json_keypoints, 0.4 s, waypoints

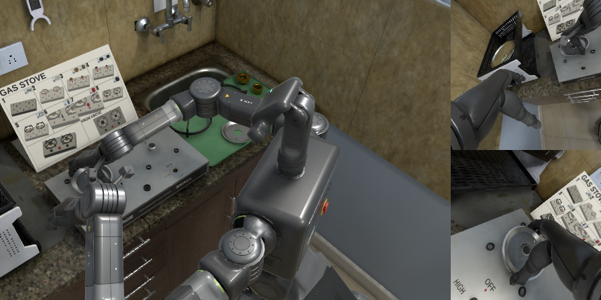R 597 71 916, 2 1 -100, 100 9 2, 96, tips 15 -21 118, 21 112 120, 4 114 121, -12 111 120, -28 105 102. L 395 310 1111, 0 0 -100, -100 0 0, 96, tips 15 12 123, 21 -106 124, 4 -106 125, -13 -107 122, -28 -104 102. Base. Camera -129 724 2039, 27 -63 -72, -89 -45 6
{"right": {"points": [594.1, 69.0, 1036.4, 539.1, 65.6, 915.0, 654.6, 75.5, 917.8], "thumb": [15.2, -21.1, 118.4], "index": [21.1, 112.4, 120.1], "middle": [3.9, 114.4, 121.0], "ring": [-12.4, 110.7, 119.5], "little": [-28.5, 105.0, 101.8]}, "left": {"points": [395.4, 309.9, 1231.0, 337.2, 309.6, 1111.1, 453.2, 309.7, 1110.8], "thumb": [15.1, 12.0, 123.1], "index": [21.1, -105.7, 124.2], "middle": [4.0, -106.2, 125.3], "ring": [-12.5, -106.9, 121.5], "little": [-28.1, -104.4, 102.2]}, "base": [0.0, 0.0, 0.000]}

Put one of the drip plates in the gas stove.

{"right": {"points": [594.2, 68.5, 1027.3, 539.2, 65.0, 905.9, 654.8, 75.0, 908.8], "thumb": [13.8, -15.5, 120.2], "index": [20.3, 106.0, 122.9], "middle": [3.8, 109.6, 122.3], "ring": [-11.4, 105.8, 121.4], "little": [-28.5, 105.1, 101.8]}, "left": {"points": [395.4, 310.0, 1230.9, 337.2, 309.8, 1111.0, 453.2, 309.9, 1110.8]}, "base": [0.0, -0.1, 0.000]}
